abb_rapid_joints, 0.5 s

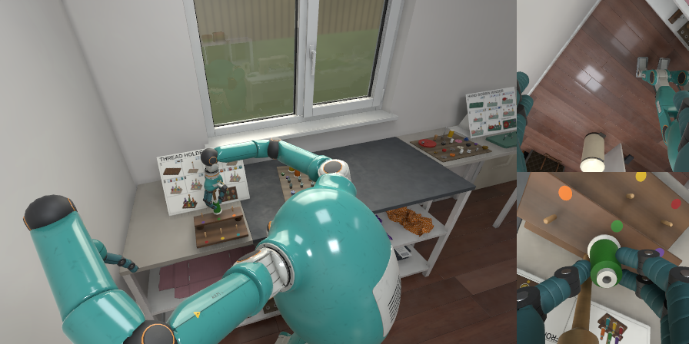R joints 101 41 -62 89 88 -97 -18, 519 -47 141, 1 3 -100, 6 100 4, 21, tips 0 -18 145, 12 20 146, -12 20 147. L joints 68 128 -30 101 -55 105 -79, 315 484 359, 0 0 -100, 0 -100 0, 126, tips 0 75 145, 12 -74 147, -12 -74 147. Torso joints 431. Base. Camera -195 528 892, 52 -65 -56, -80 -60 -6
T_ROB_R: MoveAbsJ [100.5,41.1,-62.0,88.6,87.7,-97.1,-18.4], vmax, fine, tool0;
T_ROB_R: g_MoveTo 20.6;
T_ROB_R: Set_thumb [0.0,-18.2,145.4];
T_ROB_R: Set_index [11.5,19.5,146.4];
T_ROB_R: Set_middle [-11.5,19.6,146.7];
T_ROB_L: MoveAbsJ [68.0,128.4,-29.6,101.1,-54.8,105.2,-79.3], vmax, fine, tool0;
T_ROB_L: g_MoveTo 126.1;
T_ROB_L: Set_thumb [0.0,75.1,145.5];
T_ROB_L: Set_index [11.5,-74.1,146.5];
T_ROB_L: Set_middle [-11.5,-74.1,146.5];
Set_torso [431.4];
Set_base [0.0,0.0,0.0];

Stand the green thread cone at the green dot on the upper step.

T_ROB_R: MoveAbsJ [99.3,40.9,-62.5,88.8,86.6,-96.1,-18.4], vmax, fine, tool0;
T_ROB_R: g_MoveTo 5.7;
T_ROB_R: Set_thumb [0.0,-1.7,138.8];
T_ROB_R: Set_index [11.5,8.1,142.7];
T_ROB_R: Set_middle [-11.5,5.8,141.6];
Set_base [-0.1,-0.1,0.0];
